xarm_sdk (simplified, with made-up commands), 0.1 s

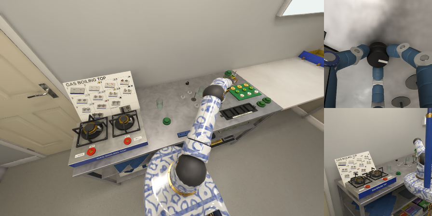R 451 -484 883, -1 0 -100, 100 4 -1, 29, tips 0 -22 147, 19 11 147, -19 11 147. Base. Camera 13 127 1597, 61 -19 -77, -31 -95 0
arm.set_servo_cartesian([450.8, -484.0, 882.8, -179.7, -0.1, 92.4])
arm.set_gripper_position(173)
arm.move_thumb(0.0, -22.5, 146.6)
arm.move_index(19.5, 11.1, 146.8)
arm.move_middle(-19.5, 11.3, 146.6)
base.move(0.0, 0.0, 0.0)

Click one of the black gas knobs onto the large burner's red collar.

arm.set_servo_cartesian([450.4, -483.9, 885.1, -179.7, -0.1, 92.4])
arm.set_gripper_position(79)
arm.move_thumb(0.0, -13.7, 142.8)
arm.move_index(7.7, 4.2, 141.0)
arm.move_middle(-9.3, 5.2, 141.5)
base.move(0.0, -0.2, 0.0)
